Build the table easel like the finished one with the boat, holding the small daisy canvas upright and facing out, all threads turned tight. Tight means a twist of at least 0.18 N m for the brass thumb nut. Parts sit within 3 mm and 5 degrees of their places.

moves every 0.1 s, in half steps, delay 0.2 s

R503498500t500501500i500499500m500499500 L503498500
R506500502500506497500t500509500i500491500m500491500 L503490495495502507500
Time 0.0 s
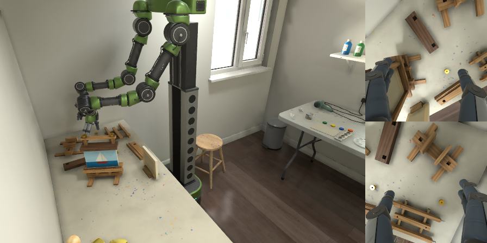C528 R327689610488596475415503553126t500425646i512574647m488574647e400624663 L362678547485599497517506598126t500575645i512426647m488426647e447616565

R512504504500516493500t500512500i500488500m500488500 L504476488490504515500
R520512509501530484500t500511500i500489500m500489500 L508452474480508528500
R531516512500542478500t500510499i500490499m500490499 L510428461471512538500
R536520515501552474500t500511500i500489500m500489500 L517410448465516544500
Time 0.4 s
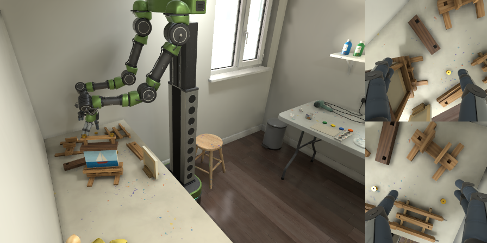C528 R328690610489596476419505558112t500435646i512563647m488563647e400624663 L362676546480598493518510598126t500575645i512426647m488426647e449617565

R538520515501556471500t500511500i500489500m500489500 L519398438459518545500
R538522515500558468500t500512500i500488500m500488500 L527396431457518541500
R538524515500558468500t500511500i500489500m500489500 L532396427455516537500
R538526515500560468500t500511500i500489500m500489500 L540400425455514532500
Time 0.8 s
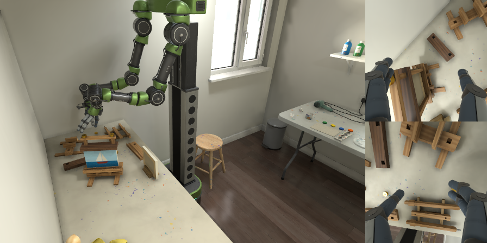C528 R334694612498598479442516580086t500448646i512551647m488551647e405626666 L364660536454586476521536591126t500575645i512426647m488426647e461623569

R537524516502560470500t500511500i500488500m500488500 L550404425458514529500
R539522518502560470500t500512500i500488500m500488500 L563412427458512525500
R539524518502558470500t500512500i500488500m500488500 L577420432461510521500
R539524518502558470500t500505500i500497500m500497500 L596436440464506516500
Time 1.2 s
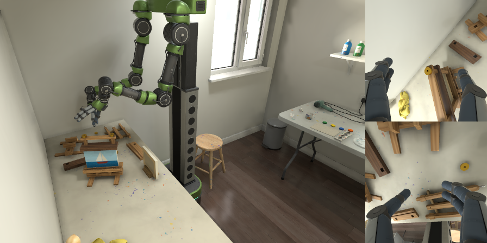C528 R341698615510597478479524595059t500461646i512537647m488537647e412628669 L371642522436566461519563575126t500575645i512426647m488426647e471626571

R539524518502558470500t500509498i500492499m500492499 L610456448469502513500
R540524516500560468500t500505500i500495500m500495500 L620482454477498508500
R540524516499560470500t500509498i500493499m500493499 L623504457484496506500
R539524518501560471500t500519494i500485496m500485496 L620524457492492501500
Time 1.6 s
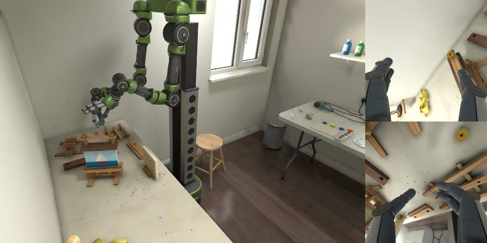C528 R348703618520594474519523595040t500472645i512528647m488528647e419629671 L387631511428550452515579560126t500575645i512426647m488426647e483629575

R539524518502558470500t500505499i500496499m500496499 L617542458500488500500
R539526518502558470500t500494502i500503501m500503501 L615550458503484500500
R539526518502558470500 L616552459504482501500
R536528518502554472500 L617546458503480500500
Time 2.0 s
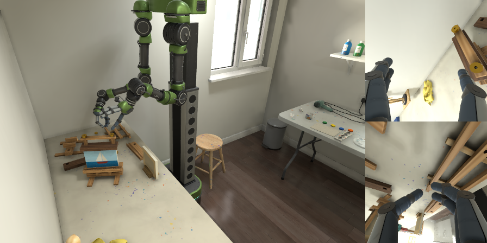C528 R354706620525591466552517584016t500485642i512518644m488518644e428630674 L406634504429547447512582556126t500575645i512426647m488426647e494630584

R531534515500548476500 L619540459500478500500
R524540512500534483500 L621530460497476498500
R514544508500520490500 L624522460493474495500
R507534505 L624512460490474493500
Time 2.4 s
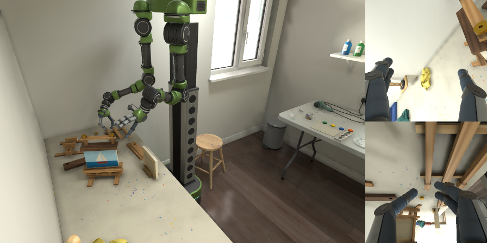C528 R361713623529585457581503559033t500474645i512525647m488525647e436630676 L430644495436547439504581559126t500575645i512426647m488426647e498629593

R502518501501502498500 L625504458485474490500
L624494460482474487500
L624484460480474483500
R502500501 L622474461478474480500
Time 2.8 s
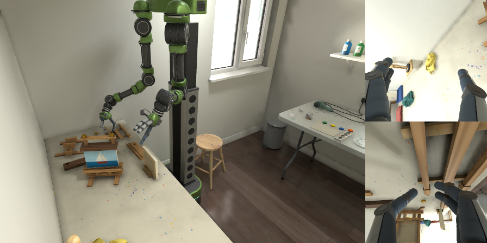C528 R362718624529584455584500554034t500474645i512525647m488525647e435630676 L452646487448545427499584554126t500575645i512426647m488426647e497628600

L621464463476474476500
L619454466473476472500
L617444469474478467500
L616444471475480463500
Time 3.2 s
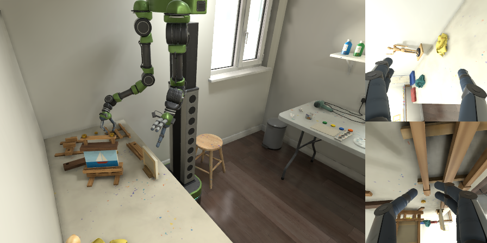C528 R362718624529585455584500554034t500474645i512525647m488525647e435630675 L474641480465540415502591542126t500575645i512426647m488426647e494628603

L617448472477482457500
L622464473484488450500
L626484473493494444500
L628508475502500441500
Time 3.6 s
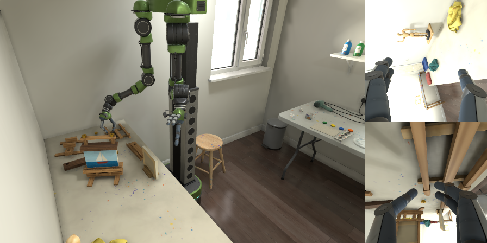C528 R362718624529585455584500554034t500474645i512525647m488525647e435630675 L495632475484533407520593529126t500575645i512426647m488426647e492628602

L626530476512504440500
L621546480523510443500
L618558485531514446500
L612568490537516450500
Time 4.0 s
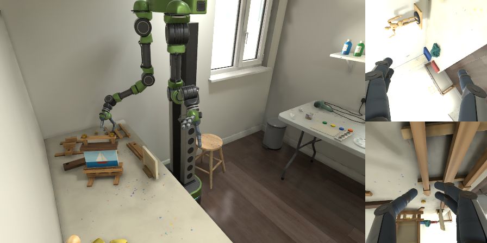C528 R362718624529585455584500554034t500474645i512525647m488525647e435630675 L515634471494537407548583530126t500575645i512426647m488426647e490629596

L608574495544518455500
L603580499548522460500
L600582504551524465500
L594586512555526470500
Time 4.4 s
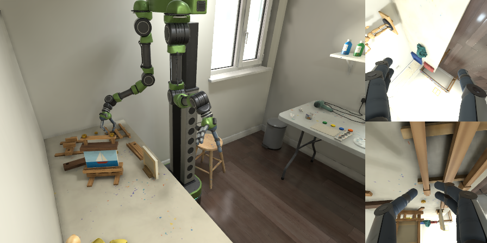C528 R362718624529585455584500554034t500474645i512525647m488525647e435630675 L537648469500560420575553539126t500575645i512426647m488426647e493630585

L587588522558528477500
L581588527560530481500
L574586530561530486500
L569582531562530492500
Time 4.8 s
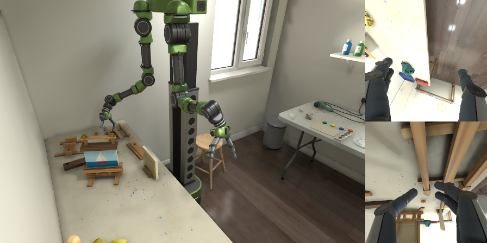C528 R362718624529585455584500554034t500474645i512525647m488525647e435630675 L554664472500583444589525538126t500575645i512426647m488426647e499629573

L565578533560530498500
L559574531561530504500
L554568528560528508500
L544556524554524511500
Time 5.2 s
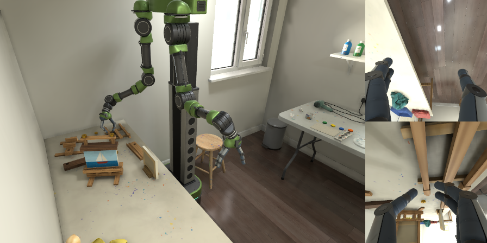C528 R362718624529585455584500554034t500474645i512525647m488525647e435630675 L566680478496598479596509526126t500575645i512426647m488426647e506626561

L533542519545518512500
L524530514537514514500
L519522511534512514500
L512514511525508510500
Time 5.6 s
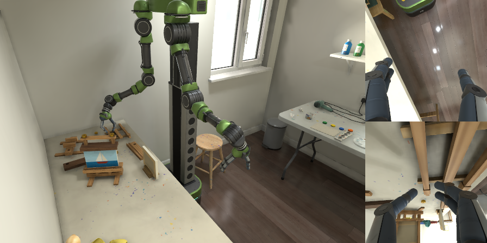C528 R362718623529585455584500554034t500474645i512525647m488525647e435630675 L573690482489599512598510515126t500575645i512426647m488426647e516619547

hold
hold
L500498503500500500500
hold
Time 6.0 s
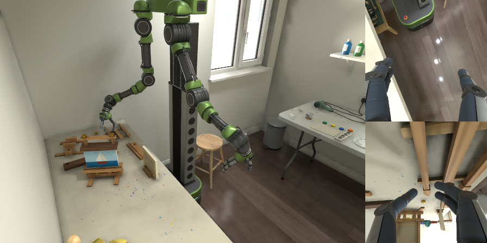C528 R362718623529585455584500554034t500474645i512525647m488525647e435630675 L575692484484595526598513512126t500575645i512426647m488426647e523612537

hold
hold
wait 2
R500498503 L500496503
hold
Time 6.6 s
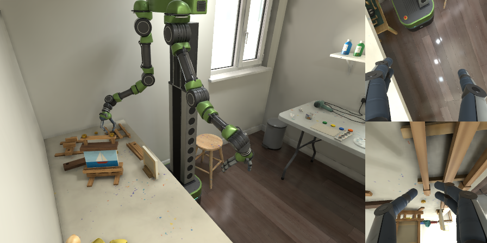C528 R362718623529585455584500554034t500474645i512525647m488525647e435630675 L575692484484595526598513512126t500575645i512426647m488426647e523612537

hold
R500500503
hold
R500500503
R500502503t500501500
R498514503t500506499i500496499m500496499
R497528505t500501500i500499500m500499500
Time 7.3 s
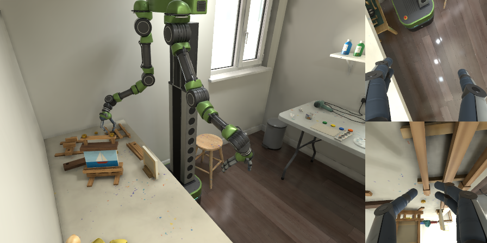C528 R362718624529585455584500554034t500474645i512525647m488525647e435630675 L575692484484595526598513512126t500575645i512426647m488426647e523612537

R497540505t500507498i500494499m500494499
R498542503t500500501i500500501m500500501
R499538502t500499501
R500532503t500497501
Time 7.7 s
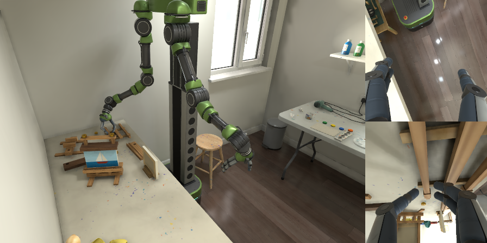C528 R362722624529585455584500554028t500477645i512522646m488522646e432630675 L575692484484595526598513512126t500575645i512426647m488426647e523612537

hold
R500508503
hold
hold
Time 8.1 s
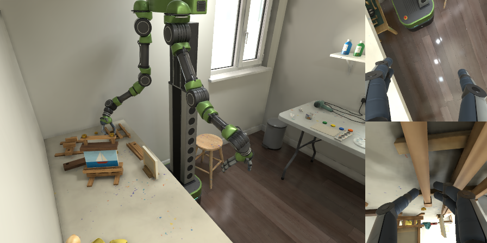C528 R362728624529585455584500555029t500477646i512523647m488523647e428630674 L575692484484595526598513512126t500575645i512426647m488426647e523612537

Rt500501500i500498500m500498500
Rt500505500i500494500m500494500
hold
Rt500505500i500494500m500494500
Rt500505500i500494500m500494500
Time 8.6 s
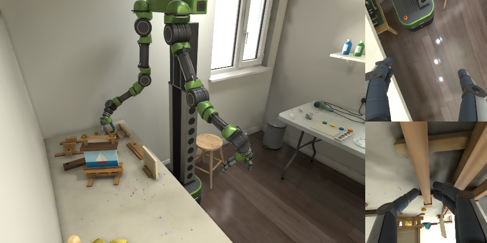C528 R362728624529585455584500554026t500478646i512521647m488521647e428630674 L575692484484595526598513512126t500575645i512426647m488426647e523612537

Rt500505500i500494500m500494500
Rt500505500i500494500m500494500
Rt500503498i500496498m500496498
Rt500510495i500492496m500492496
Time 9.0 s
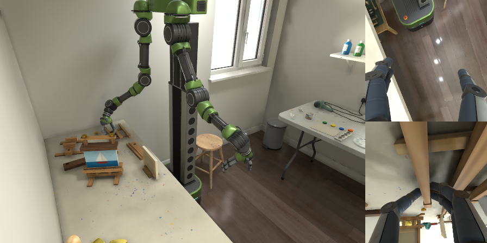C528 R362728624529585455584500554014t500483646i512514647m488514647e428630674 L575692484484595526598513512126t500575645i512426647m488426647e523612537

Rt500516492i500488494m500488494
Rt500517492i500487494m500487494
R499486502t500516493
R500464503
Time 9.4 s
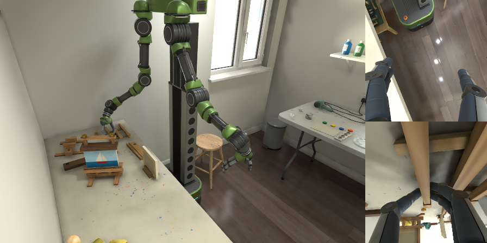C528 R362728624529585455584500554011t500485645i512513647m488513647e428630674 L575692484484595526598513512126t500575645i512426647m488426647e523612537

R496440499502498504500t500515494
R488422499505492511500
R471426492508484523500
R450442487515474535500
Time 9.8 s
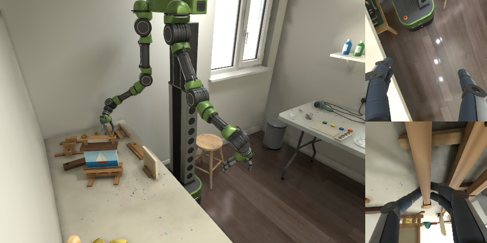C528 R362723624529585456584500555010t500485644i512513647m488513646e432630675 L575692484484595526598513512126t500575645i512426647m488426647e523612537

R432462482521468547500
R422474479522464552500
R423478478521462554500
R423478478521462554500
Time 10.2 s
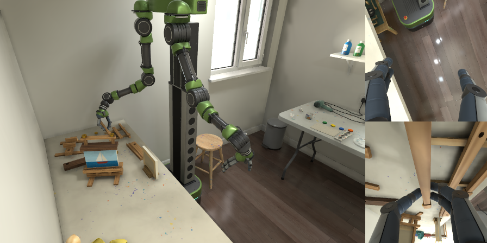C528 R356713622520591464577508564010t500485644i512513647m488513646e434630675 L576692484484595526598513512126t500575645i512426647m488426647e523612537

R424476479520462555500
R424474479520464555500
R426472477520462555500
R424468479520464555500
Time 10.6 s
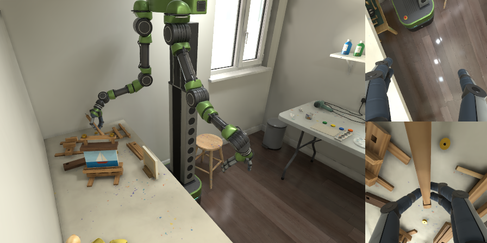C528 R339709618491598481551521583010t500485644i512513646m488513646e429630674 L575692484484595526598513512126t500575645i512426647m488426647e523612537

R424466479519464557500
R424464479519464557500
R426462477519464557500
R424458476519466557500
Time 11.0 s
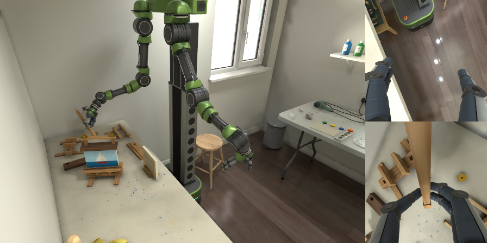C528 R327704614465593487527523594010t500485644i512513646m488513646e425630672 L575692484484595526598513512126t500575645i512426647m488426647e523612537

R426456477520466558500
R426454477519468560500
R433464480518472554500
R445482484515478545500
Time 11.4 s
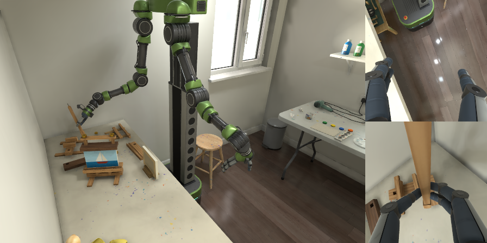C528 R311696609435575486495514599010t500485644i512513646m488513646e420629669 L575692484484595526598513512126t500575645i512426647m488426647e523612537

R464506489510486531500
R481526496
R494530501
hold
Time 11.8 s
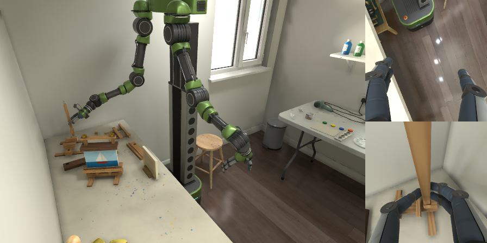C528 R300692606418555482479501598010t500485644i512513646m488513646e414628667 L575692484484595526598513512126t500575645i512426647m488426647e523612537

hold
hold
hold
R500502503
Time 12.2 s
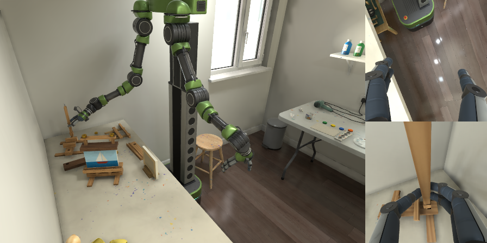C528 R299696605417553481478500598010t500485644i512513646m488513646e411627665 L575692484484595526598513512126t500575645i512426647m488426647e523612537

R499506504502502501500
R499512504504502501500
R498512503504504501500
R499512502
R500512503502502501500
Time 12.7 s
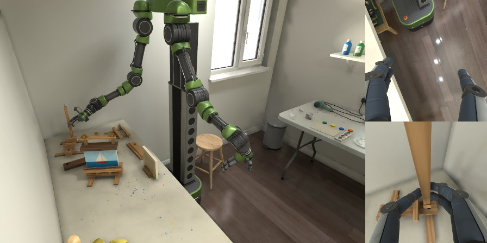C528 R299697606417553483479499598010t500485644i512513646m488513646e411627665 L575692484484595526598513512126t500575645i512426647m488426647e523612537

R502514504
R502514504
R500512503
R500512503
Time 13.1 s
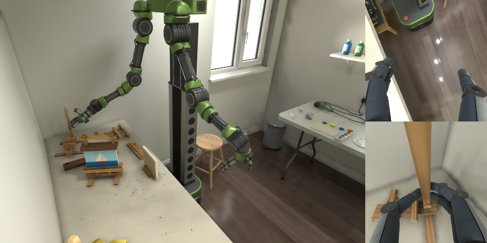C528 R299699606416553485480497598010t500485644i512513646m488513646e409627664 L575692484484595526598513512126t500575645i512426647m488426647e523612537

R500512503
R500514503
R500514503
R500514503
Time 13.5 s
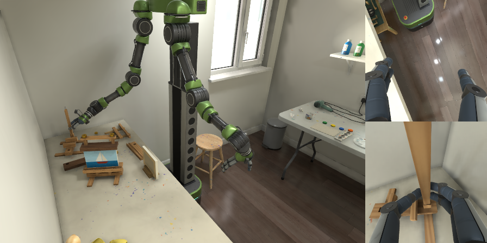C528 R299702606416553485480497598010t500485644i512513646m488513646e408626664 L575692484484595526598513512126t500575645i512426647m488426647e523612537

R500512503
R500512503
hold
hold
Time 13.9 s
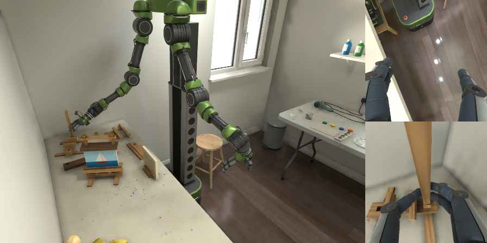C528 R299705606416553485480497598010t500485644i512513646m488513646e406626663 L575692484484595526598513512126t500575645i512426647m488426647e523612537

hold
L498498503
hold
Rt500511496i500490496m500490496
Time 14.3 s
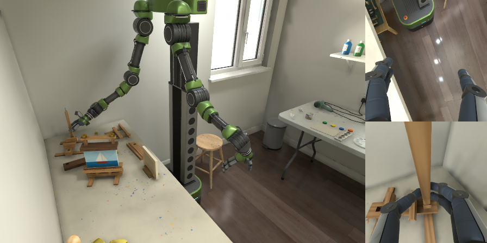C528 R299705606416552484480497598010t500485644i512513646m488513646e405625662 L576692484484595526598513512126t500575645i512426647m488426647e523612537

Rt500504499i500496499m500496499
Rt500499500i500501500m500501500
R500504503t500498500i500502500m500502500
R500500503t500497500i500503500m500503500
Rt500496500i500504500m500504500
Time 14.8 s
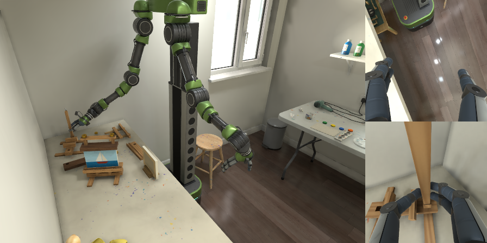C528 R299705606416552485480497598013t500484645i512514647m488514647e405625662 L575692484484595526598513512126t500575645i512426647m488426647e523612537

R505494503t500490500i500510500m500510500
R519484504t500493501
R538476509
R557466513
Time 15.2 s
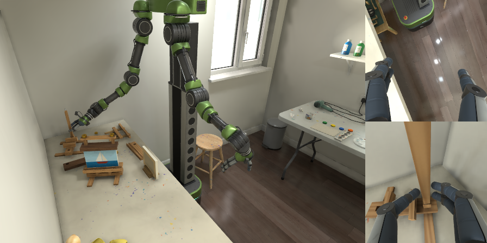C528 R299705606416553485480497598027t500477645i512521647m488520647e406625662 L575692484484595526598513512126t500575645i512426647m488426647e523612537

R565460516t500499500
R561464514
R546472510
R527484507
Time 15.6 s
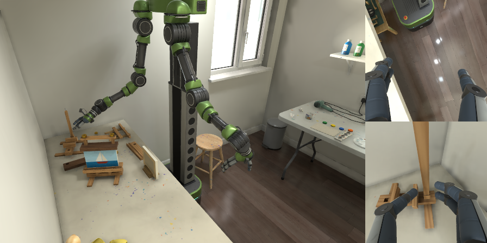C528 R307700607417553485480497598034t500474646i512525647m488525647e418629668 L575692484484595526598513512126t500575645i512426647m488426647e523612537

R511492505
hold
hold
hold
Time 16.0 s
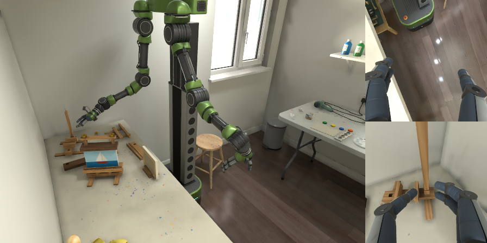C528 R313696608416553485480497598034t500474645i512525647m488525647e425630671 L575692484484595526598513512126t500575645i512426647m488426647e523612537

hold
hold
hold
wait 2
B500502500
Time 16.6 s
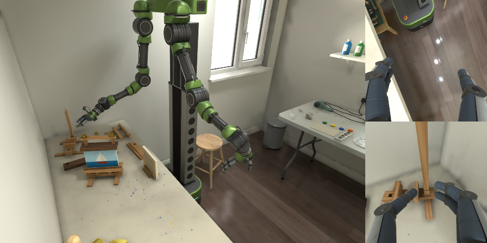C528 R313696608416553485480497598034t500474645i512525647m488525647e425630671 L575692484484595526598513512126t500575645i512426647m488426647e523612537

B500512500
B500525500
B500536500
B500538500
B500531500
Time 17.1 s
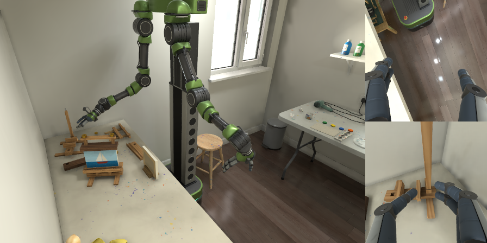C528 R315697606417553484480497598034t500474645i512525647m488525647e428630667 L577691481484595526598513512126t500575645i512426647m488426647e525612533

B500518500
hold
hold
hold
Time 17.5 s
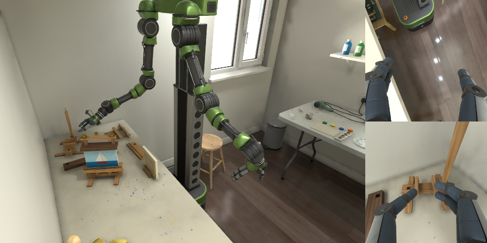C528 R325696592416552485480496598034t500474645i512525647m488525647e435630656 L587694467483595527598514512126t500575645i512426647m488426647e533612522

hold
hold
hold
hold
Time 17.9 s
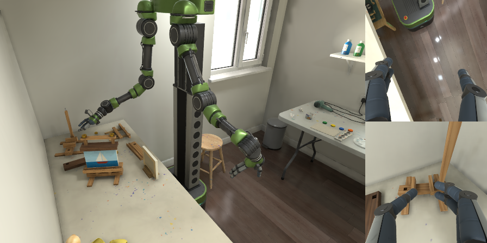C528 R322697596417553484480497598034t500474645i512525647m488525647e435630657 L584691471484595526598513512126t500575645i512426647m488426647e532613523

hold
hold
hold
hold
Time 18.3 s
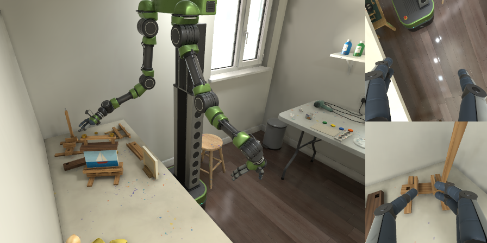C528 R324696593416552485480496598034t500474645i512525647m488525647e435630657 L586693468484595526598513512126t500575645i512426647m488426647e533612522

R503500502
R513500509496506492500
R526504523493512483500
R540508540487520469500
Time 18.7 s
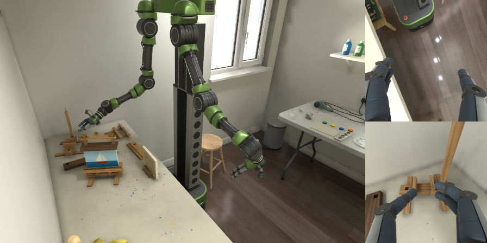C528 R323696594416553485480497598034t500474645i512525647m488525647e435630657 L585692469484595526598513512126t500575645i512426647m488426647e533612523

R553510554481526460500
R563512564478530451500
R568514567476532447500
R568516570476534447500
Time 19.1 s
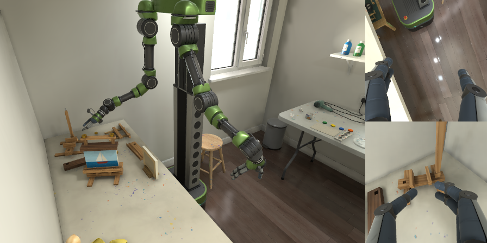C528 R328698598423562488488504599034t500474645i512525647m488525647e441630660 L585692469484595526598513512126t500575645i512426647m488426647e533612523

R569518568476534447500
R568518567476534447500
R568518567477534445500
R568518570477534445500
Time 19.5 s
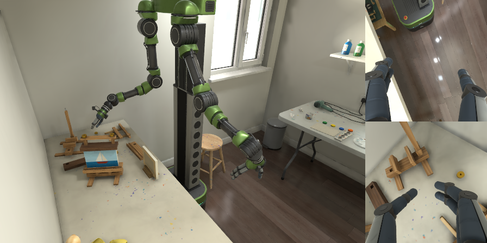C528 R342701611447584491515520597034t500474645i512525647m488525647e450629663 L585692469484595526598513512126t500575645i512426647m488426647e533612523

R567518571477534445500
R567518571477534445500
R568518570477534445500
R568520570477534445500
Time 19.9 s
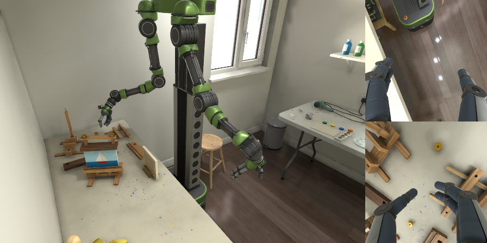C528 R354704622471595487538524589034t500474645i512525647m488525647e457629663 L585692469484595526598513512126t500575645i512426647m488426647e533612523

R568520570477534445500
R567522571477534445500
R566522570479534446500
R560528564482530453500
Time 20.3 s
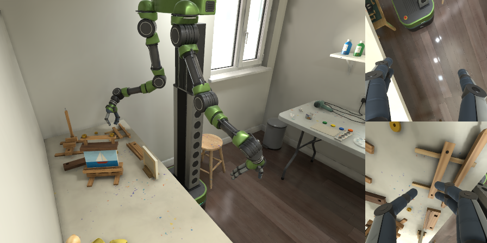C528 R368708635504596473566518573034t500474645i512525647m488525647e458628659 L585692469484595526598513512126t500575645i512426647m488426647e533612523

R551534553484524460500
R534540536490514473500
R516542519495508487500
R504530508499502494500
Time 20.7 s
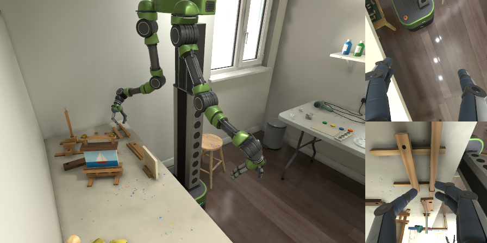C528 R380713646525588459582504557034t500474645i512525647m488525647e455629656 L585692469484595526598513512126t500575645i512426647m488426647e533612523

hold
R500504503
hold
hold
